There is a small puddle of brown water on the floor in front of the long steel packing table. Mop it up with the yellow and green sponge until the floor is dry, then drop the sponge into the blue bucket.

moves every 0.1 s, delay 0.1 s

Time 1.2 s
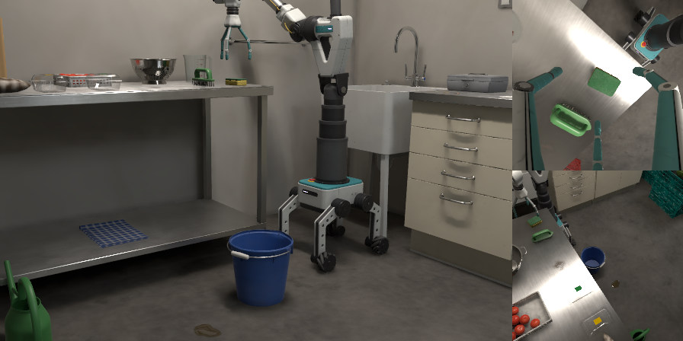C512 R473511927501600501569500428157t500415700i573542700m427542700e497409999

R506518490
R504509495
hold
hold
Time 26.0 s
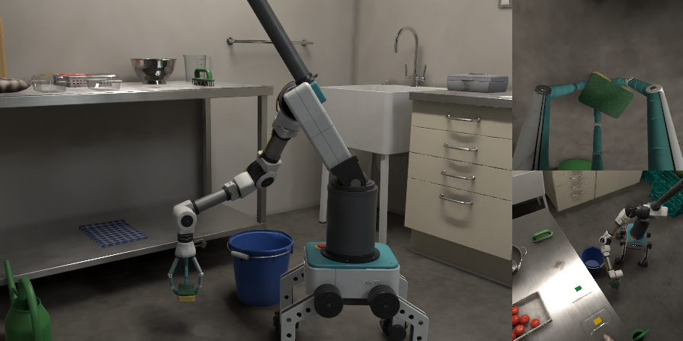C512 R434724735499600499510499401056t500472700i533519700m468518700e508619776

R496469504
R498483501
hold
R500497500
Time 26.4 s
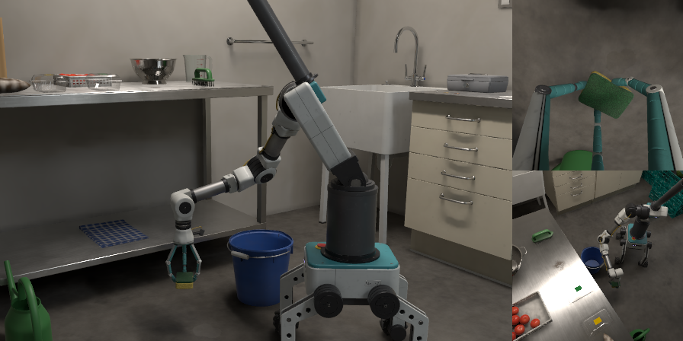C512 R433717736500600499510499401056t500472700i533519700m468518700e508616779

hold
hold
R507489506
R515479513
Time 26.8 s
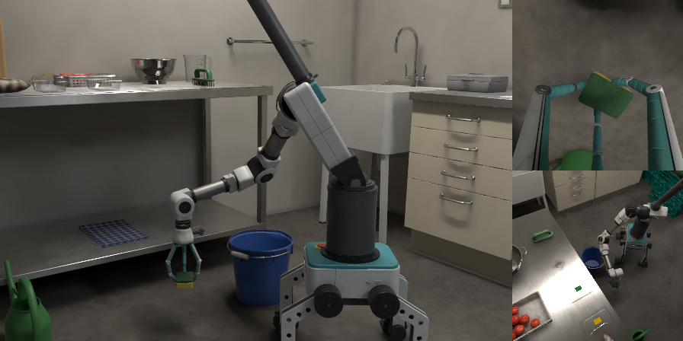C512 R434716736500600499510499401056t500472700i533519700m468518700e509616780

R525466522
R532458528
R536453532
R538451533
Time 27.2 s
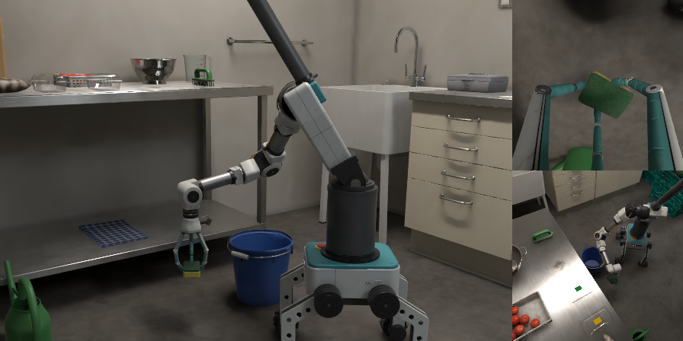C512 R443704745499600499510499401056t500472700i533519700m468518700e517609792

R539453535
R540456536
R543461538
R545466540
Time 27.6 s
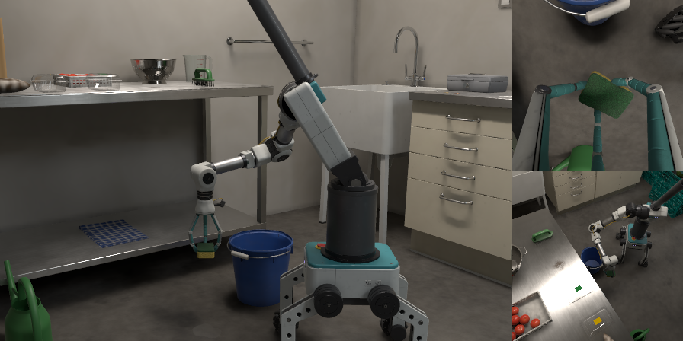C512 R458688758499600499510499401056t500472700i533519700m468518700e528595806

R548473542
R549480544
R551487545
R551492545
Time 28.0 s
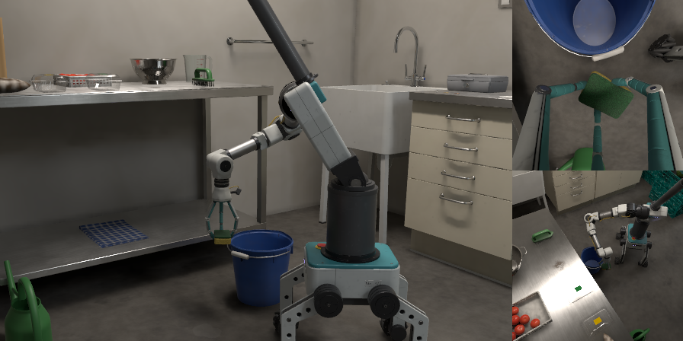C512 R472683771500600499510499400056t500472700i533519700m468518700e539571818

R551495545
R551498546
R551501546
R550506546
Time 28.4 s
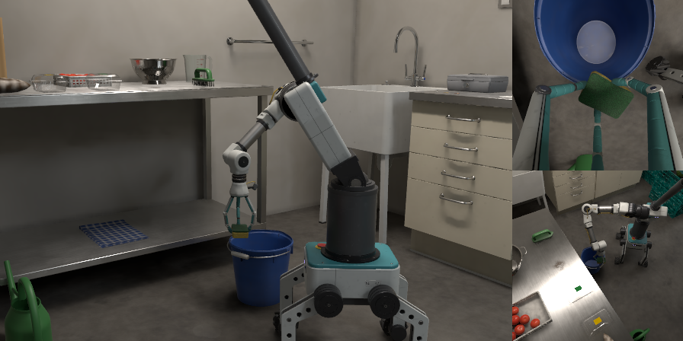C512 R489683786500600499510499401056t500472700i533519700m468518700e535541823

R548515544
R544525540
R536532531
R526536522
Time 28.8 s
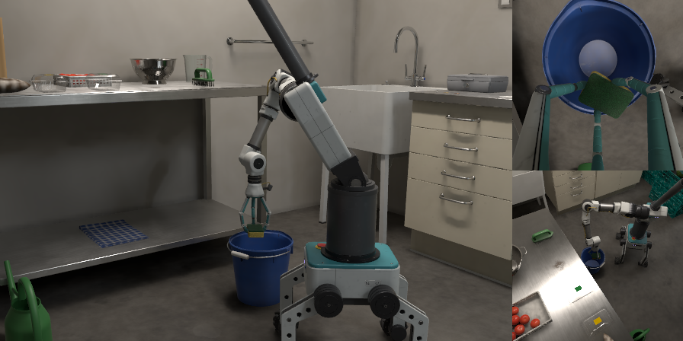C512 R504690800500600499510499401056t500472700i533519700m468518700e532534822

R516532513
R510526507
R505515503
hold
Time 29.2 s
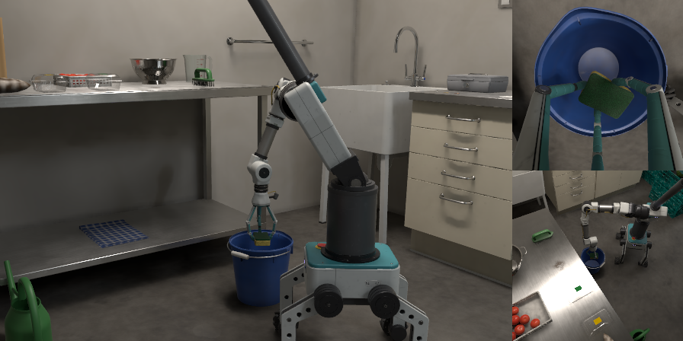C512 R508699803500600499510499401056t500472700i533519700m468518700e536543823

R501501499
hold
hold
hold
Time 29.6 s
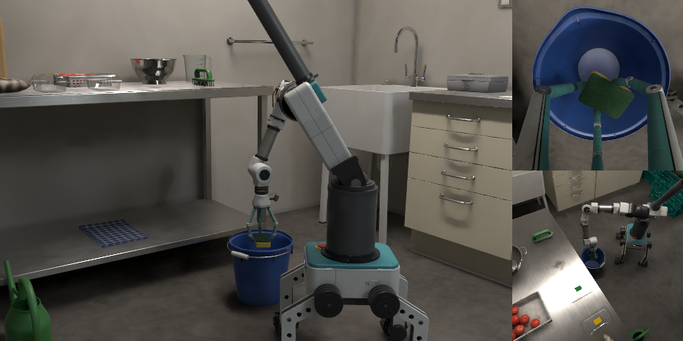C512 R508700803500600499510499401056t500472700i533519700m468518700e537544823

hold
hold
R501498498
hold
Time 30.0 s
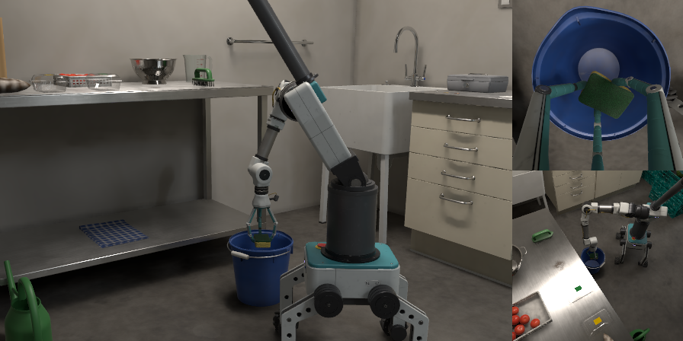C512 R508700803500600499510499401056t500472700i533519700m468518700e537544823

hold
hold
Rt500499500i497498500m502499500
Rt500486500i506504500m492505500
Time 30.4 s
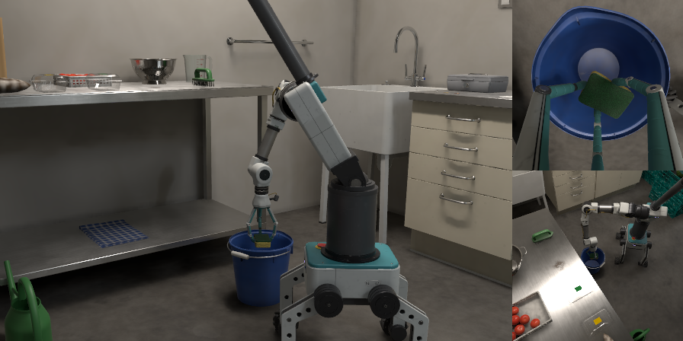C512 R508700803500600499510499401057t500471700i534519700m468518700e537544823

Rt500472500i516510500m482511500
Rt500471499i518511499m481512499
Ri514508499m486508499
hold
